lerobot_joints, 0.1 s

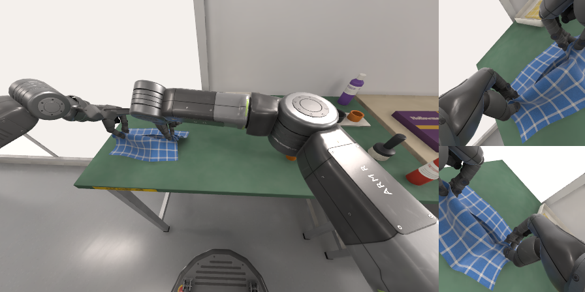R joints 103 -11 -88 74 -123 82 -104, 523 195 901, 1 0 -100, 98 19 1, 1, tips 16 32 124, 23 49 125, 6 46 125, -10 43 56, -22 42 51. L joints 95 75 -80 105 80 -61 18, 528 360 901, 1 -1 -100, -97 26 -1, 0, tips 15 -32 124, 24 -45 124, 5 -45 125, -10 -43 56, -22 -42 51. Torso joints 189. Base. Camera 154 6 1269, 65 2 -76, 3 -100 0
{"right_j1.pos": 102.6, "right_j2.pos": -10.9, "right_j3.pos": -87.9, "right_j4.pos": 73.6, "right_j5.pos": -123.2, "right_j6.pos": 82.1, "right_j7.pos": -104.4, "right_grip.pos": 1, "right_thumb_x.pos": 15.8, "right_thumb_y.pos": 31.8, "right_thumb_z.pos": 124.1, "right_index_x.pos": 22.8, "right_index_y.pos": 49.0, "right_index_z.pos": 125.2, "right_middle_x.pos": 6.2, "right_middle_y.pos": 45.8, "right_middle_z.pos": 124.8, "right_ring_x.pos": -10.0, "right_ring_y.pos": 43.1, "right_ring_z.pos": 55.9, "right_little_x.pos": -21.7, "right_little_y.pos": 41.5, "right_little_z.pos": 50.8, "left_j1.pos": 95.3, "left_j2.pos": 75.0, "left_j3.pos": -79.5, "left_j4.pos": 105.4, "left_j5.pos": 80.3, "left_j6.pos": -60.7, "left_j7.pos": 17.7, "left_grip.pos": 0, "left_thumb_x.pos": 15.5, "left_thumb_y.pos": -31.7, "left_thumb_z.pos": 124.0, "left_index_x.pos": 23.8, "left_index_y.pos": -44.8, "left_index_z.pos": 123.8, "left_middle_x.pos": 5.1, "left_middle_y.pos": -44.6, "left_middle_z.pos": 124.6, "left_ring_x.pos": -10.4, "left_ring_y.pos": -42.5, "left_ring_z.pos": 55.9, "left_little_x.pos": -21.9, "left_little_y.pos": -41.9, "left_little_z.pos": 50.9, "t1.pos": 189.5, "forward.pos": 0.0, "left.pos": 0.0, "turn_left.pos": 0.0}

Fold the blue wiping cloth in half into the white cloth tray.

{"right_j1.pos": 102.8, "right_j2.pos": -10.9, "right_j3.pos": -87.3, "right_j4.pos": 73.5, "right_j5.pos": -123.1, "right_j6.pos": 82.5, "right_j7.pos": -104.7, "right_grip.pos": 0, "right_thumb_x.pos": 15.9, "right_thumb_y.pos": 44.8, "right_thumb_z.pos": 120.2, "right_index_x.pos": 21.4, "right_index_y.pos": 43.2, "right_index_z.pos": 123.0, "right_middle_x.pos": 5.0, "right_middle_y.pos": 40.2, "right_middle_z.pos": 121.7, "right_ring_x.pos": -10.1, "right_ring_y.pos": 43.5, "right_ring_z.pos": 55.8, "right_little_x.pos": -21.2, "right_little_y.pos": 41.1, "right_little_z.pos": 51.4, "left_j1.pos": 95.9, "left_j2.pos": 74.9, "left_j3.pos": -79.2, "left_j4.pos": 105.3, "left_j5.pos": 80.7, "left_j6.pos": -61.5, "left_j7.pos": 17.6, "left_grip.pos": 0, "left_thumb_x.pos": 16.2, "left_thumb_y.pos": -44.4, "left_thumb_z.pos": 120.5, "left_index_x.pos": 21.4, "left_index_y.pos": -39.7, "left_index_z.pos": 121.8, "left_middle_x.pos": 5.0, "left_middle_y.pos": -39.4, "left_middle_z.pos": 121.6, "left_ring_x.pos": -10.6, "left_ring_y.pos": -42.4, "left_ring_z.pos": 55.8, "left_little_x.pos": -21.2, "left_little_y.pos": -41.1, "left_little_z.pos": 51.2, "t1.pos": 189.8, "forward.pos": 0.0, "left.pos": 0.1, "turn_left.pos": 0.0}
